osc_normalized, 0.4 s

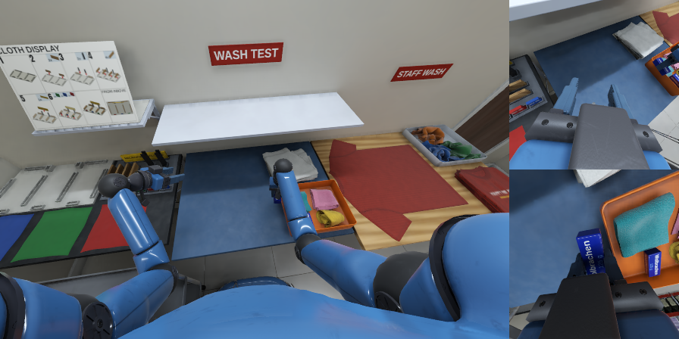R 535 -172 895, 0 0 -100, -13 -99 0, 36. L 565 279 1095, 61 -48 -62, -62 -79 0, 58. Base. Head -6 52. Camera 105 -8 1671, 61 -7 -79, -11 -99 0

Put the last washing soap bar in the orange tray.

[-0.294, -0.194, 0.047, 0.003, -0.009, 0.098, 0.30, 0.000, 0.000, 0.000, 0.000, 0.000, 0.000, -0.23, 0.000, 0.000, 0.000, 0.000, 0.000]
